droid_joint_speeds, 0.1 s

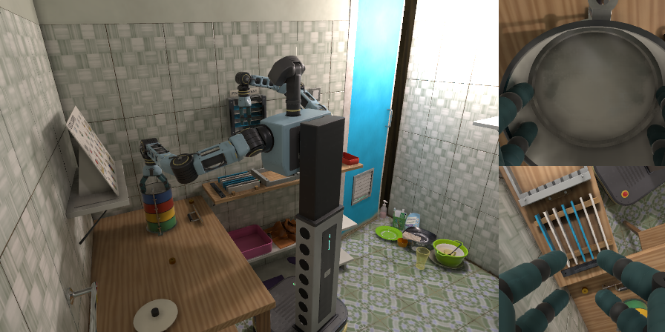R joints 118 19 -85 91 -63 103 113, 404 -20 450, 0 0 -100, -80 60 1, 22, tips 19 -19 131, 19 19 131, -19 19 131, -19 -19 131. L joints 49 65 -40 78 68 -97 66, 494 495 201, 2 6 -100, -48 -88 -6, 96, tips 18 66 131, 19 -46 133, -19 -46 133, -19 65 130. Torso joints 754. Base. Camera -806 987 817, 71 -60 -37, -66 -75 -5

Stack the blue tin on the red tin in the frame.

[0.00, 0.00, 0.00, -0.01, 0.00, 0.00, 0.00, 0.80, 0.000, 0.000, 0.000, 0.000, 0.000, 0.000, 0.000, 0.000, 0.000, 0.000, 0.000, 0.000, 0.01, -0.01, 0.00, -0.03, -0.01, -0.01, -0.02, 0.29, 0.000, -0.080, 0.015, 0.000, 0.036, -0.001, 0.000, 0.036, -0.001, 0.000, -0.036, 0.004, 0.000, 0.000, 0.000, 0.00]
